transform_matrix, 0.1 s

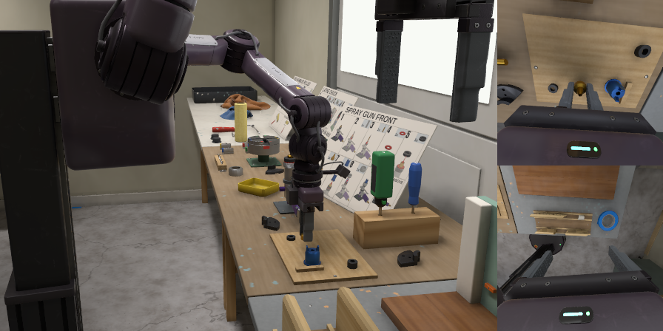R 304 -531 441, 0 0 -100, 0 -100 0, 110. L 452 74 47, 0 0 -100, -14 -99 0, 23. Base. Camera 6 -950 505, 28 93 -26, 96 -29 -1
right matrix: 1.000 0.000 -0.003 0.304 0.000 -1.000 0.004 -0.531 -0.003 -0.004 -1.000 0.441; gripper: 0.110
left matrix: 0.990 -0.141 0.002 0.452 -0.141 -0.990 0.000 0.074 0.002 0.000 -1.000 0.047; gripper: 0.023
base: 0.000 0.000 0.000

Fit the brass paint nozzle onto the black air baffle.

right matrix: 1.000 0.000 -0.001 0.304 0.000 -1.000 0.002 -0.531 -0.001 -0.002 -1.000 0.441
left matrix: 0.993 -0.122 0.001 0.462 -0.122 -0.993 0.002 0.111 0.000 -0.002 -1.000 0.078; gripper: 0.017
